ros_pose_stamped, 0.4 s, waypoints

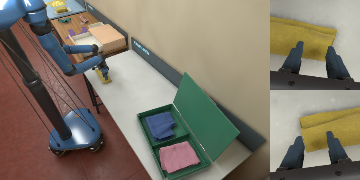R 439 -101 55, 0 0 -100, 12 99 0, 46. L 460 76 57, 0 0 -100, 11 99 0, 46. Base. Camera -20 -1311 1111, 39 60 -70, 81 -58 -4
right_pose: {position: {x: 0.4389, y: -0.1010, z: 0.0552}, orientation: {x: -0.058, y: -0.998, z: -0.002, w: 0.001}}
right_gripper: {position: 0.0460}
left_pose: {position: {x: 0.4604, y: 0.0763, z: 0.0572}, orientation: {x: -0.058, y: -0.998, z: -0.001, w: 0.001}}
left_gripper: {position: 0.0462}
base: {forward: 0.0000, left: 0.0000, turn_left: 0.000}

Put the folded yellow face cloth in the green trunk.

right_pose: {position: {x: 0.4397, y: -0.0951, z: 0.0261}, orientation: {x: -0.058, y: -0.998, z: -0.003, w: 0.000}}
left_pose: {position: {x: 0.4603, y: 0.0760, z: 0.0272}, orientation: {x: -0.057, y: -0.998, z: -0.001, w: 0.000}}
base: {forward: -0.0002, left: 0.0001, turn_left: 0.001}
